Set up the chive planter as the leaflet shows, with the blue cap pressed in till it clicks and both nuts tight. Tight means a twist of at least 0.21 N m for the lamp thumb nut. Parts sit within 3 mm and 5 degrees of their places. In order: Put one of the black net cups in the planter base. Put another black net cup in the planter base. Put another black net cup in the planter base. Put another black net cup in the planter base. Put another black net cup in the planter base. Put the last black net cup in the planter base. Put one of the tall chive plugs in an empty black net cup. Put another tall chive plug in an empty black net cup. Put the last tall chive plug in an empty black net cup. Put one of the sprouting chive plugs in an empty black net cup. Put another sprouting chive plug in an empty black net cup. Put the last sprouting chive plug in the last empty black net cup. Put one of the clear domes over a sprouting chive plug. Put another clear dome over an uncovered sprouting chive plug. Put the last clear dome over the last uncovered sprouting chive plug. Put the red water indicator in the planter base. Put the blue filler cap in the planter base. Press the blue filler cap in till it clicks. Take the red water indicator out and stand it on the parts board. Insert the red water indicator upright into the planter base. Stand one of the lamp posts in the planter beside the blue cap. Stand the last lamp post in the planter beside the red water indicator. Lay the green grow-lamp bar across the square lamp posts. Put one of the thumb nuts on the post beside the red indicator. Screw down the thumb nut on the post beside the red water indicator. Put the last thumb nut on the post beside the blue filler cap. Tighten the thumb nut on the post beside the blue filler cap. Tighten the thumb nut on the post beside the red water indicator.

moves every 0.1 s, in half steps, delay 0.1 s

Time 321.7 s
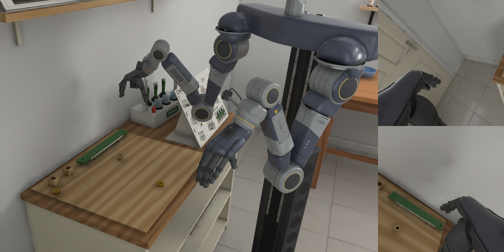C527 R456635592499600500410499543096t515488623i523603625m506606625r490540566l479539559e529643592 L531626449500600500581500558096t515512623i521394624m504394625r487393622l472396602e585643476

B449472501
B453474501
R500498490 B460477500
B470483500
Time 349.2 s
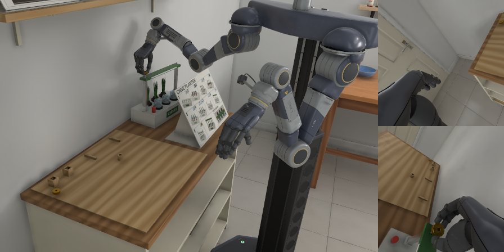C527 R455637671499600500439500421021t515529624i524565625m506563625r490542559l478541554e524613651 L543626476500600500581500558096t515512623i521394624m504394625r487393622l472396602e597643503

hold
R503500500
hold
hold
R504500498
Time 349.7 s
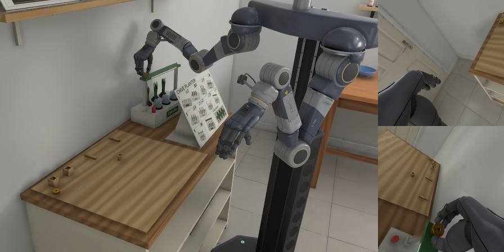C527 R455638671499600500439500421021t515528624i524565625m506563625r490542559l478541554e524613651 L543626476500600500581500558096t515512623i521394624m504394625r487393622l472396602e597643503

R504502498t500505499i499497499
R503504500
R504504501
Rt501506499
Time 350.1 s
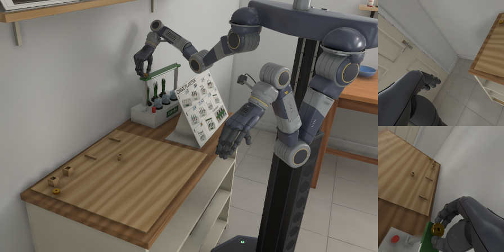C527 R455639671500600500439500421021t514528624i524565625m506563625r490542559l478541554e524613651 L543626476500600500581500558096t515512623i521394624m504394625r487393622l472396602e597643503

R503498500i499496499
hold
hold
R503496500500524500500
R503496500500550500500
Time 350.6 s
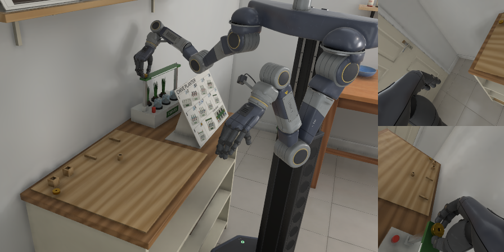C527 R455639671500600500437500423021t515529625i523565625m506563625r490542559l478541554e525615650 L543626476500600500581500558096t515512623i521394624m504394625r487393622l472396602e597643503

R506498499500576500500
R506498499500598500500m500498500
R504498498500606500500
R502498497500608500500
